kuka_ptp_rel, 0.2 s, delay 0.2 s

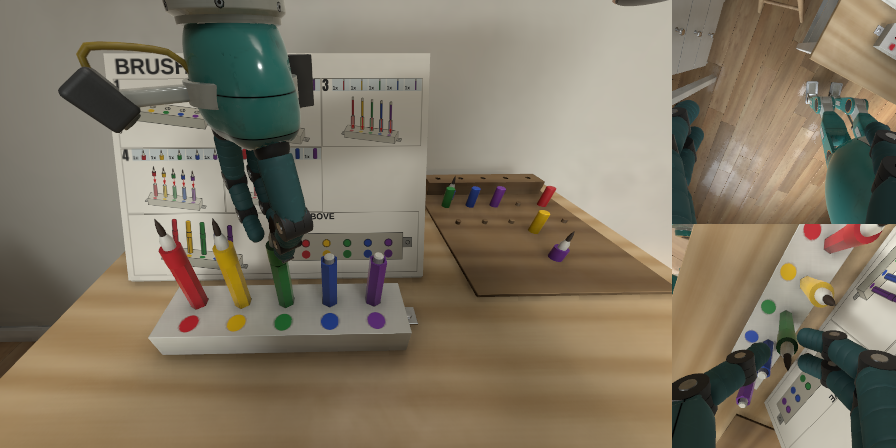R joints 77 39 -64 113 80 -96 75, 368 -55 138, 0 -1 -100, 98 19 0, 21, tips 0 -20 146, 12 18 147, -12 19 146. L joints 6 129 23 107 -47 94 -60, 313 358 418, 0 -1 -100, 1 -100 1, 126, tips 0 75 145, 12 -74 147, -12 -74 147. Torso joints 486. Base. Head -24 37. Camera 188 -36 277, 73 -33 -60, -41 -91 0

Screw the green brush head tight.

R: PTP_REL {A1 0.77, A2 0.40, A3 -0.88, A4 -0.17, A5 0.56, A6 0.94, A7 -23.33}
R: GRIP(21.6)
